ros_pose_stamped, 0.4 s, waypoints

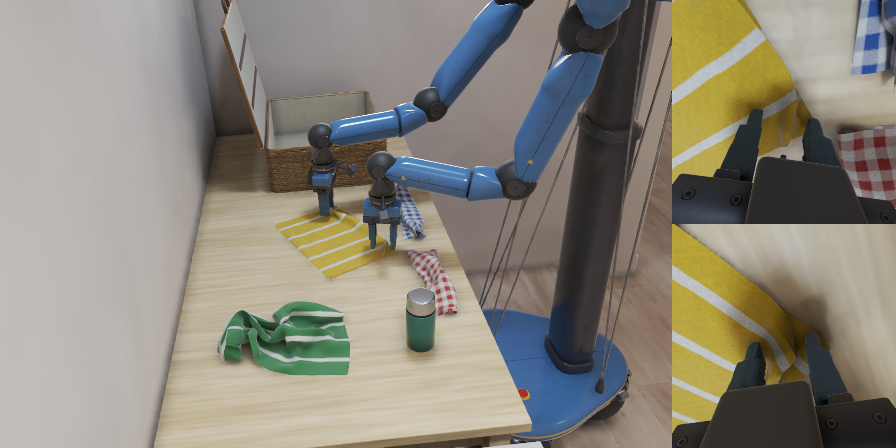R 620 -141 25, 0 0 -100, -29 -96 0, 42. L 487 79 25, 0 1 -100, -96 29 0, 42. Base. Camera 682 1451 926, -5 -86 -52, -99 9 -6
right_pose: {position: {x: 0.6196, y: -0.1406, z: 0.0252}, orientation: {x: 0.989, y: -0.147, z: 0.000, w: 0.000}}
right_gripper: {position: 0.0418}
left_pose: {position: {x: 0.4868, y: 0.0795, z: 0.0249}, orientation: {x: -0.595, y: 0.803, z: 0.001, w: 0.003}}
left_gripper: {position: 0.0420}
base: {forward: 0.0000, left: 0.0000, turn_left: 0.000}

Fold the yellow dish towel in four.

right_pose: {position: {x: 0.6153, y: -0.1510, z: 0.0425}, orientation: {x: 0.989, y: -0.151, z: 0.000, w: 0.000}}
left_pose: {position: {x: 0.4828, y: 0.0809, z: 0.0420}, orientation: {x: -0.595, y: 0.803, z: 0.001, w: -0.002}}
base: {forward: 0.0001, left: 0.0000, turn_left: 0.000}
